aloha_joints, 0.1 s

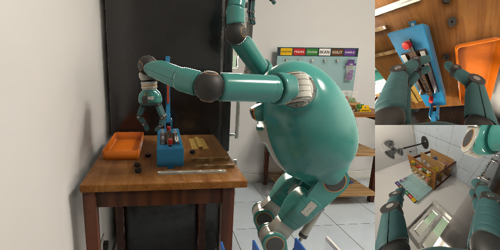R joints 160 -4 41 79 2 115 26, 119 -243 624, -49 -50 -71, 70 26 -66, 126, tips 0 -75 146, 12 74 147, -12 74 147. L joints 106 54 -60 76 -89 104 39, 590 184 134, -5 0 -100, 99 -12 -5, 26, tips 0 22 145, 12 -21 147, -12 -21 147. Torso joints 394. Base. Camera 386 1253 381, 6 -97 -21, -100 -7 1
[1.856, 0.937, -1.049, 1.320, -1.559, 1.809, 0.683, 0.21, 0.000, 0.022, 0.145, 0.012, -0.021, 0.147, -0.012, -0.021, 0.147, 2.787, -0.074, 0.724, 1.382, 0.041, 2.006, 0.448, 1.00, 0.000, -0.075, 0.146, 0.012, 0.074, 0.147, -0.012, 0.074, 0.147, 0.394, 0.000, 0.000, 0.000]

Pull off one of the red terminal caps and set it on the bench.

[1.890, 0.823, -1.057, 1.320, -1.546, 1.815, 0.901, 0.20, 0.000, 0.022, 0.146, 0.012, -0.021, 0.147, -0.012, -0.021, 0.147, 2.787, -0.074, 0.724, 1.382, 0.041, 2.006, 0.448, 1.00, 0.000, -0.075, 0.146, 0.012, 0.074, 0.147, -0.012, 0.074, 0.147, 0.394, 0.000, 0.000, 0.000]
